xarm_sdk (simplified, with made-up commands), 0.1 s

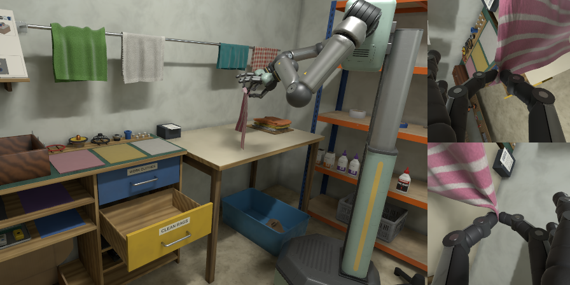R 639 -192 1117, 76 21 -62, 60 16 79, 0, tips 0 -10 144, 23 78 145, 0 6 145, -23 78 145. L 525 59 1112, 79 8 -61, -58 -25 -78, 0, tips 0 10 144, 23 -82 143, 0 -7 146, -23 -82 143. Base. Camera 84 1497 1286, 39 -88 -29, -91 -42 6
right.set_servo_cartesian([638.6, -192.3, 1117.2, 128.0, -0.3, 105.2])
right.set_gripper_position(0)
right.move_thumb(0.0, -9.7, 144.1)
right.move_index(23.0, 77.8, 145.3)
right.move_middle(0.0, 6.0, 145.1)
right.move_ring(-23.0, 77.6, 145.1)
left.set_servo_cartesian([525.1, 59.1, 1111.6, -128.1, -8.5, -77.6])
left.set_gripper_position(0)
left.move_thumb(0.0, 10.1, 144.4)
left.move_index(23.0, -81.7, 143.1)
left.move_middle(0.0, -7.4, 145.7)
left.move_ring(-23.0, -82.3, 143.2)
base.move(0.0, 0.0, 0.0)

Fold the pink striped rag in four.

right.set_servo_cartesian([638.7, -210.6, 1117.1, 128.7, 0.0, 105.2])
right.move_thumb(0.0, 0.4, 139.2)
right.move_index(23.0, 78.0, 144.8)
right.move_middle(0.0, -7.9, 138.4)
right.move_ring(-23.0, 78.6, 145.1)
left.set_servo_cartesian([526.3, 40.8, 1111.7, -128.1, -8.5, -77.6])
left.move_thumb(0.0, 5.3, 142.4)
left.move_index(23.0, -81.8, 143.0)
left.move_middle(0.0, -1.5, 143.4)
left.move_ring(-23.0, -81.9, 143.4)
